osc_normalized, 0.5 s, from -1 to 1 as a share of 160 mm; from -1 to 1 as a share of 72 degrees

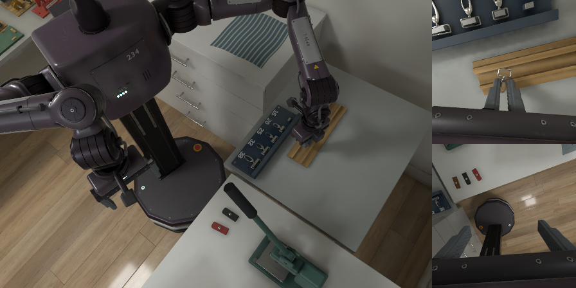R 416 -156 378, 0 0 -100, 0 -100 0, 110. L 493 361 59, 1 0 -100, 7 100 0, 11. Base. Camera 790 -106 1090, -42 20 -88, 61 79 -11

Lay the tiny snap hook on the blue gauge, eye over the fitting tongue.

[-0.001, -0.002, 0.000, 0.000, 0.000, 0.000, -1.00, -0.178, 0.042, 0.155, 0.000, 0.006, -0.462, 0.84, 0.000, 0.000, 0.000]
